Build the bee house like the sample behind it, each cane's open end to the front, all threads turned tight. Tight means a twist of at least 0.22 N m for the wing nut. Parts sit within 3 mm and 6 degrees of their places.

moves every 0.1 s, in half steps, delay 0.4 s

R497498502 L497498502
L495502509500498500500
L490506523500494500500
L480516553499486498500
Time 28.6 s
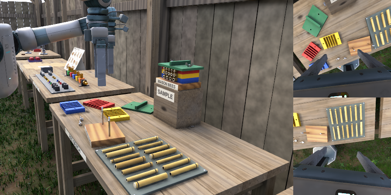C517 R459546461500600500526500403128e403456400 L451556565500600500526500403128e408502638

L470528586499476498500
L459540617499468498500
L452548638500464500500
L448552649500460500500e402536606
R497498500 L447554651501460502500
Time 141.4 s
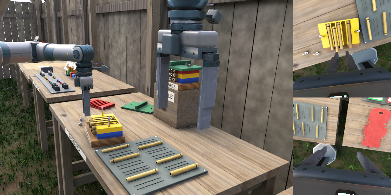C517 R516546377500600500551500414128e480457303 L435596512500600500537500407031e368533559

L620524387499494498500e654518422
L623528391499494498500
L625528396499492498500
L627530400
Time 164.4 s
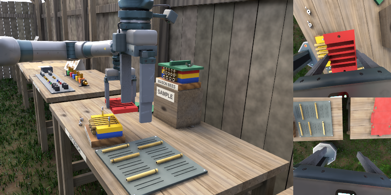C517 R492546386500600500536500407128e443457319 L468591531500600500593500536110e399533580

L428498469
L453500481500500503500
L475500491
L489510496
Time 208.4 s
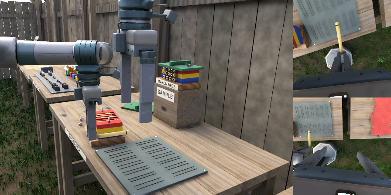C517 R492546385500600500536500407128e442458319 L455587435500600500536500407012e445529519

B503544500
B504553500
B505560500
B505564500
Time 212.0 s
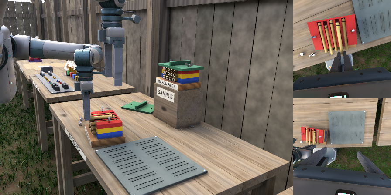C517 R469546463500600500536500407128e420458396 L433602511500600500535500406012e423539595

hold
hold
hold
hold
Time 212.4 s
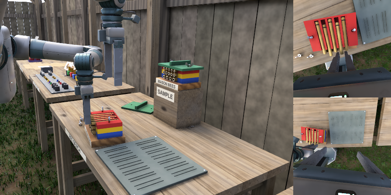C517 R469546463500600500536500407128e420458396 L433605511500600500535500406021e422540595

L489500499
L478502497
L466504501
L462502509499500498514
L466502521
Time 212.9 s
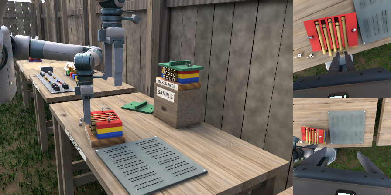C517 R469546463500600500536500407128e420458396 L433605511500600500535500406021e422540595

L476500528
L495500526
L511498521
L526498518
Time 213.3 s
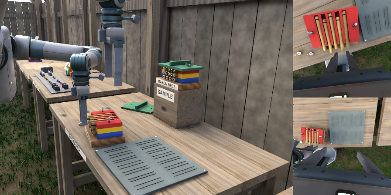C517 R469546463500600500536500407128e420458396 L428605512501600500535500406035e422541597

L529498515
L521498511
hold
hold
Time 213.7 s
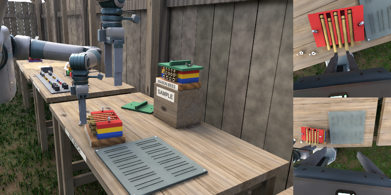C517 R469546463500600500536500407128e420458396 L429606516501600500535500406035e421541600

hold
hold
L493496498
L490492497
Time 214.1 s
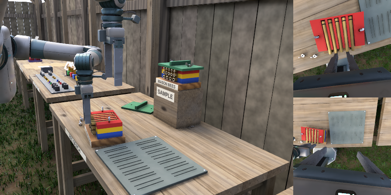C517 R469546463500600500536500407128e420458396 L432606517501600500535500406035e420541601

L490480497
L493464500
L500434510501498502500
L508408524501496502515
L525404559500490500500
L539416591498484501500
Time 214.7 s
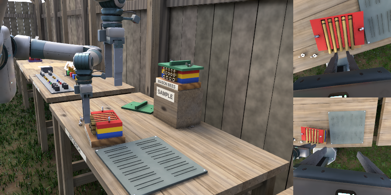C517 R469546463500600500536500407128e420458396 L431604517501600500535500406035e421539601

L549442623500478500500
L554466640500476500500
L553482648500476500500
R497498500 L555492650500476500500
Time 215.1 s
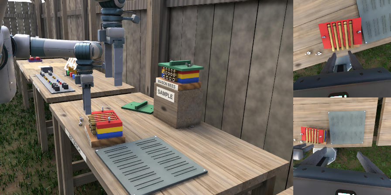C517 R469546462500600500536500407128e420458396 L434591522500600500538500408050e419530607

L556502649500474500500
L558510647502474499500
L561520645502474499500
L564528642502476499500
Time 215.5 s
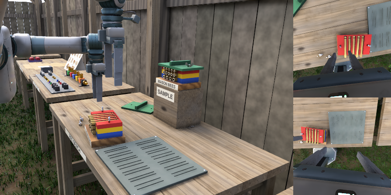C517 R469546463500600500536500407128e420458396 L443585543500600500550500413050e410528624

L569534639502476499500
L572540636502476499500
L574544635502476499500
L574548632502476499500
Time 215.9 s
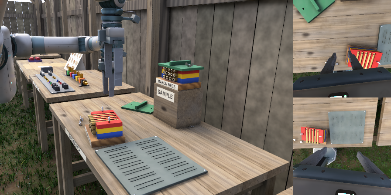C517 R469546463500600500536500407128e420458396 L453587567500600499562500421050e402530636

L576550631502476499500
L577552630502476499500
L578554627502476499500
L576556625502476499500
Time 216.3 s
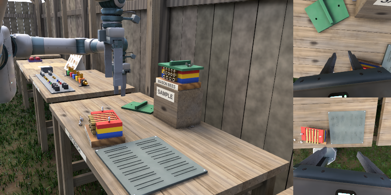C517 R469546463500600500536500407128e420458396 L465594588499600499572500430050e397533641

L575554617500478497500
L567550607502480496500
L555540584502484496500
L539528561503488498500
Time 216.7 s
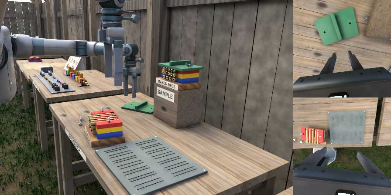C517 R469546463500600500536500407128e420458396 L477602609499600499580501440050e398536639

L523516533
L511506514
hold
hold
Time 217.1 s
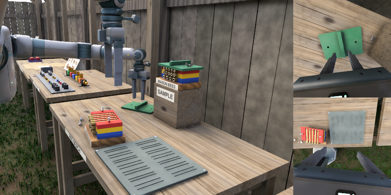C517 R469546463500600500536500407128e420458396 L488610626499600499586500450050e403539633

hold
L498506501
L498516501
L498532501
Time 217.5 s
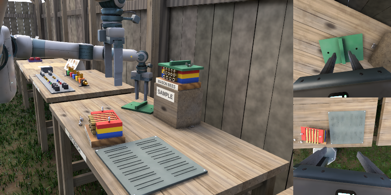C517 R469546463500600500536500407128e420458396 L490612629500600500587500451050e405539631

L498544501
L498548501
L497542500
L497528500
hold
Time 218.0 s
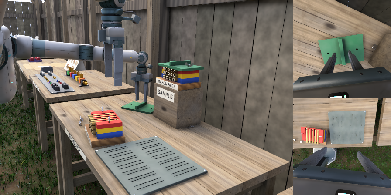C517 R469546463500600500536500407128e420458396 L490615629500600500587500451050e405541630

hold
hold
L496498501500498500460
L496498501500498500460
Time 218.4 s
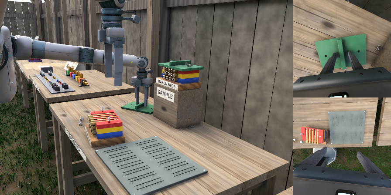C517 R469546463500600500536500407128e420458396 L491622629500600500587500451050e406544629

L496498501500498500471
hold
hold
hold
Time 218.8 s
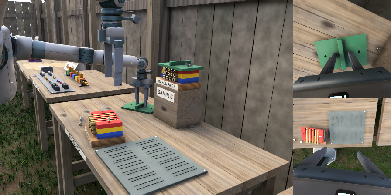C517 R469546463500600500536500407128e420458396 L491622629500600500587500452023e406544629

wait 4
L494484499
L492466496499502498500
L481434485499508498500
L465406471499514498500
L444390450500524500500
L424390430500532500500
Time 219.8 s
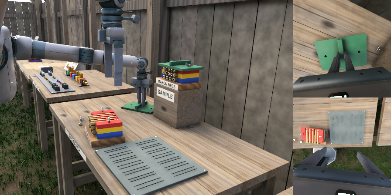C517 R469546463500600500536500407128e420458396 L490622629500600500588500452017e405544630

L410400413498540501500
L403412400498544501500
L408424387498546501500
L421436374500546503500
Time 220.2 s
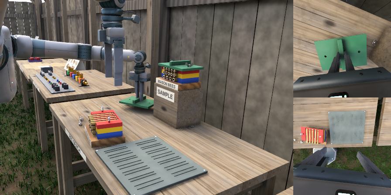C517 R469546463500600500536500407128e420458396 L485608624501600500583499445017e399537639

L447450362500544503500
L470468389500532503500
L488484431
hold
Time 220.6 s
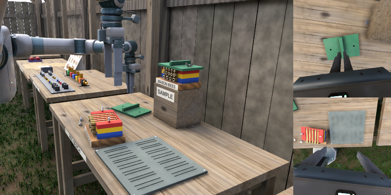C517 R469546463500600500536500407128e420458396 L471594608502600500568499427008e393531645

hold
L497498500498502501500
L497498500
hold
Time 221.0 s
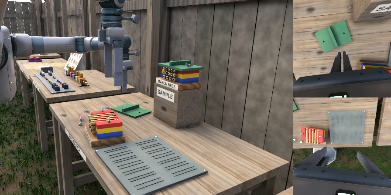C517 R470546462500600500536500407128e420458396 L466589592501600501555500416008e397530641

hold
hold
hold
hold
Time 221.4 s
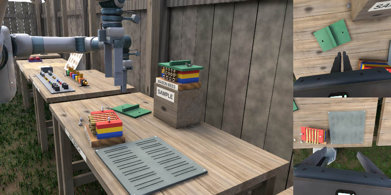C517 R469546463500600500536500407128e420458396 L466589592500600500554500416008e397530641

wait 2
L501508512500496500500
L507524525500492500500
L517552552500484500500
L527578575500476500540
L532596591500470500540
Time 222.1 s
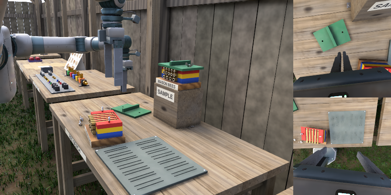C517 R469546463500600500536500407128e420458396 L466589592500600500554500416008e397530641

L535598594499470498540
L528582582500474497500
L520562563500480497500
L511536537
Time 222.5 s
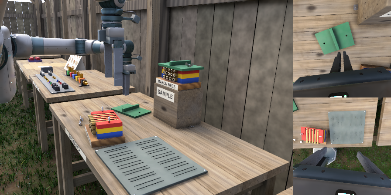C517 R469546463500600500536500407128e420458396 L470600602499600500563500422041e396535642

L503516518502494499500
hold
hold
hold
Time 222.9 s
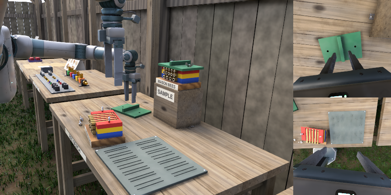C517 R469546463500600500536500407128e420458396 L474611613500600499572500431050e394541643

hold
L500498500
hold
L500498500
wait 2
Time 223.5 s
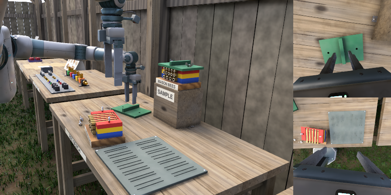C517 R469546463500600500536500407128e420458396 L475612614500600500573500432050e394541642

L498506501
L500516500
L500532500
L498542501
L498546501
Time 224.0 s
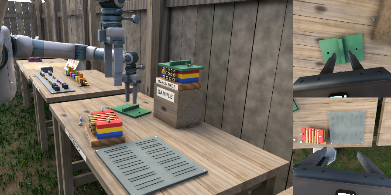C517 R469546463500600500536500407128e420458396 L475612613500600500573500432050e395541642

L497540500
L497528500
hold
hold
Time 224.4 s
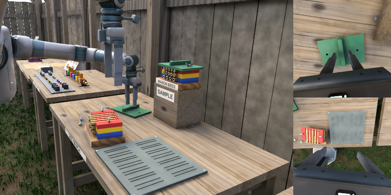C517 R469546463500600500536500407128e420458396 L475618614500600500573500432050e395544641

hold
L497498500500500500460
L497498500500500500460
L498498501500500500461
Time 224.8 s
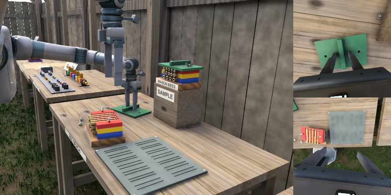C517 R469546463500600500536500407128e420458396 L475622613500600500573500432050e395546641

hold
L498498501
hold
hold
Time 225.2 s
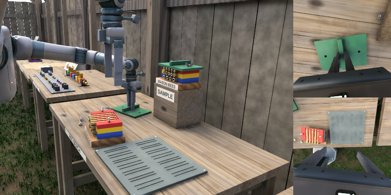C517 R469546463500600500536500407128e420458396 L475622613500600500573500432017e395546641

L497484500
L496468498
L488434491
L478404481500502500500
L459380463500506500500
L443374445498510501500
L436384423498514501500
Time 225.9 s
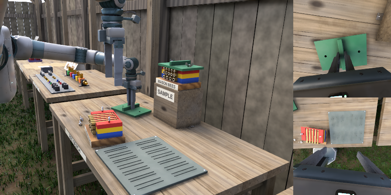C517 R469546463500600500536500407128e420458396 L475618613500600500573500432017e395544642

L437398402498516501500
L452420378498520501500
L471440361500522500500
L493462349500524500500
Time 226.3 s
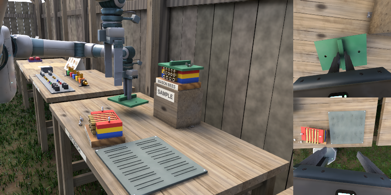C517 R469546463500600500536500407128e420458396 L468600606500600500570500429017e392535645

L509478344500526500500
L519488341498526501500
L525492342498526501500
L529494344500524500500
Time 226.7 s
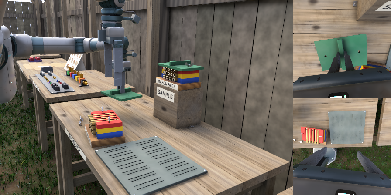C517 R469546463500600500536500407128e420458396 L462589585501600500561500421017e398530640

L531496347499524498500
L532498354499524498500
L530498368499522498500
L525498395499518498500
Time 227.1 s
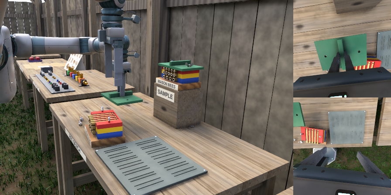C517 R469546463500600500536500407128e420458396 L466588560499600500550500413017e411530623

L518496425499512498500
L510496457
hold
hold
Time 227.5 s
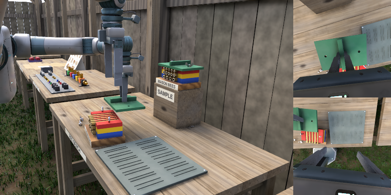C517 R469546462500600500536500407128e420458396 L472588538499600500539500408017e420529605

hold
hold
hold
L486498495
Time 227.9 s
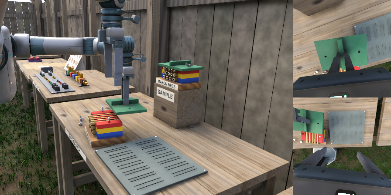C517 R469546463500600500536500407128e420458396 L473588533500600500536500407017e422529600

L471498492
L448498482
L428498475
L412498467
L406498466
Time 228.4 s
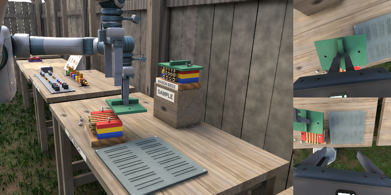C517 R469546462500600500536500407128e420458396 L473588532500600500536500407017e422529601

L418498472501500502500
L436498479
L460498488
L480500493
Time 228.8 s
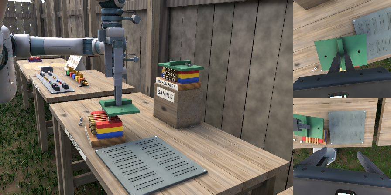C517 R469546463500600500536500407128e420458396 L462588528501600500536499407017e421530603

L492510499
L496522501
L496530501
L496530501
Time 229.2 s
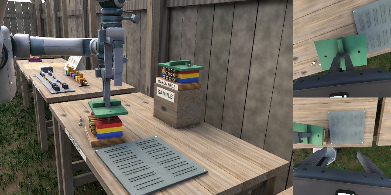C517 R469546462500600500536500407128e420458396 L452588524500600500536500407017e421530603

L498522501
hold
L498502501
hold
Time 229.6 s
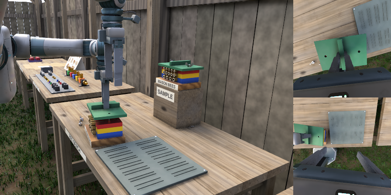C517 R469546463500600500536500407128e420458396 L452592524500600500536500407017e421533603

hold
L496498501
L496500501
L496506501499500498500
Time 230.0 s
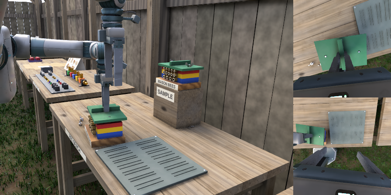C517 R469546463500600500536500407128e420458396 L452595524500600500536500407017e421534603

L496512501
L496516501
L497516500
hold
L498504501
hold
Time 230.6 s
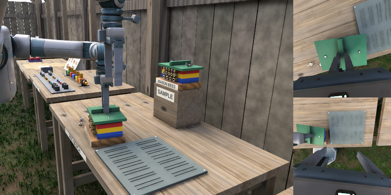C517 R469546463500600500536500407128e420458396 L452596524500600500536500407017e420535603

hold
hold
hold
L497498502
hold
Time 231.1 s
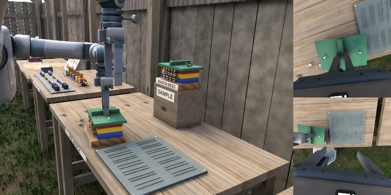C517 R469546463500600500536500407128e420458396 L452598524500600500536500407017e420536603

hold
L497500502500500500522
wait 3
L497498500
hold
hold
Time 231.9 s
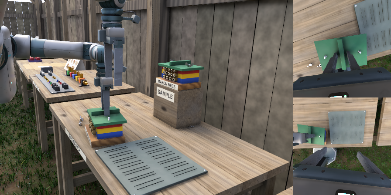C517 R469546463500600500536500407128e420458396 L452598524500600500536500407039e420536603

hold
L498486501
L497468502
L495436504499498498500
L491410512499490498496
L478398534500466500500
L465406562500438500500
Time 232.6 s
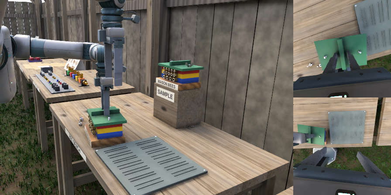C517 R469546463500600500536500407128e420458396 L452597524500600500536500407039e420535603

L450436586500412500500
L438472600500396500500
L428514600498388501500
L420546589500386503500
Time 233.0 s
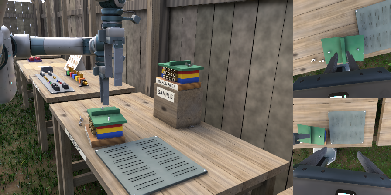C517 R469546462500600500536500407128e420458396 L449583528501600500549500413035e419527607

L413576574500390503500
L410596557500396503500
L407612544500406500500
L409618532500414500500
